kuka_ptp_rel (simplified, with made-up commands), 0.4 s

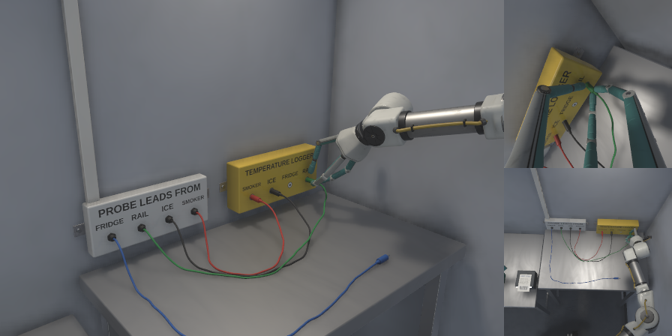R joints 105 64 -119 69 85 -30 -158, 792 -653 994, 72 -11 -68, -67 10 -73, 21, tips 0 -12 199, 7 18 202, -9 18 202. Torso joints 345. Base. Camera 170 302 1395, 63 -71 -32, -75 -66 0

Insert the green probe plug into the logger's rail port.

PTP_REL {A1 0.43, A2 2.21, A3 -0.54, A4 3.22, A5 -3.05, A6 0.38, A7 2.59}
GRIP(9.2)
